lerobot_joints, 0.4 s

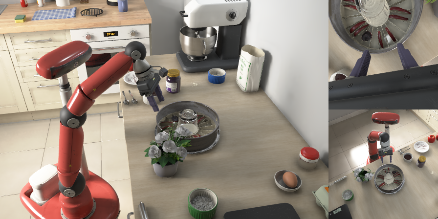R joints -37 5 12 49 -11 107 26, 354 271 1031, 33 14 -93, 32 -95 -3, 59. Torso joints 194. Camera 952 -533 1706, -47 67 -58, 82 57 -1
{"j1.pos": -36.7, "j2.pos": 4.7, "j3.pos": 12.5, "j4.pos": 49.0, "j5.pos": -10.6, "j6.pos": 107.2, "j7.pos": 26.0, "grip.pos": 54, "t1.pos": 194.2}

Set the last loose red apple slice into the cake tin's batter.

{"j1.pos": -35.1, "j2.pos": -5.8, "j3.pos": 11.1, "j4.pos": 60.0, "j5.pos": -8.0, "j6.pos": 100.4, "j7.pos": 25.3, "grip.pos": 73, "t1.pos": 194.2}
